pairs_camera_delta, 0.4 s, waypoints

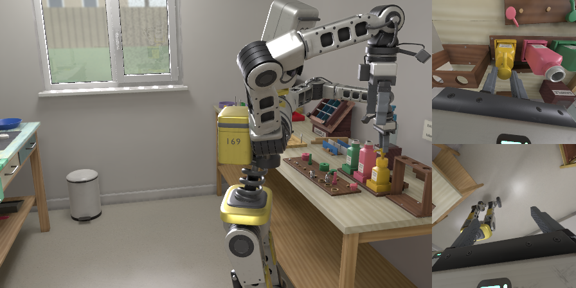R 371 -70 938, 1 96 28, -18 28 -94, 110. L 689 18 1661, 10 96 27, 1 -27 96, 28. Base. Camera 1534, -1 -96 -28

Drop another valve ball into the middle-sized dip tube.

R: position x=+0 y=+0 z=+0 | L: position x=+0 y=-1 z=+0 rotation rx=+0.0 ry=+0.0 rz=+0.0 grip=+11 | base forward=+0 left=+0 turn_left=+0.0
